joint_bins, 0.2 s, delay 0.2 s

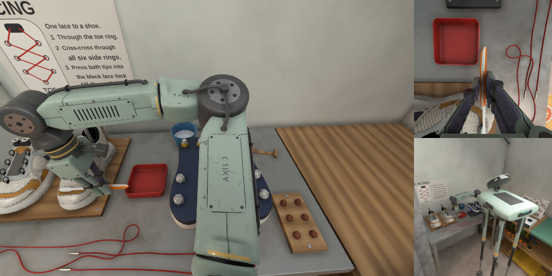R joints 4 111 -85 108 112 -99 5, 512 323 90, 4 -19 -98, -99 -17 -1, 11. Torso joints 599. Base. Head 6 40. Camera 241 9 519, 76 8 -64, 10 -99 0

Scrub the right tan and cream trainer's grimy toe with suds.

128 128 128 129 130 134 144 0 128 128 128 128 128 128
